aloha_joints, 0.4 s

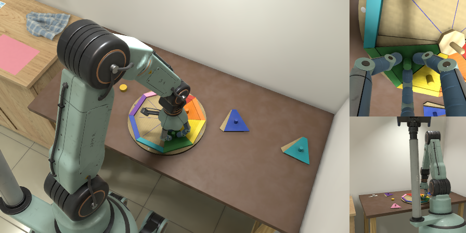R joints 15 10 132 6 29 -10, 310 -89 34, 0 1 -100, 98 -19 0, 22, tips 0 -19 146, 16 9 146, -17 10 146. Torso joints 187. Base. Camera -188 -351 1025, 48 24 -84, 45 -89 0
[0.266, 0.166, 2.301, 0.111, 0.500, -0.168, 0.16, 0.000, -0.019, 0.146, 0.016, 0.009, 0.146, -0.017, 0.010, 0.146, 0.187, 0.000, 0.000, 0.000]

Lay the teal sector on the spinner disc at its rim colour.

[0.266, 0.156, 2.299, 0.109, 0.512, -0.165, 0.20, 0.000, -0.022, 0.146, 0.020, 0.011, 0.147, -0.019, 0.011, 0.146, 0.187, 0.000, 0.000, 0.000]
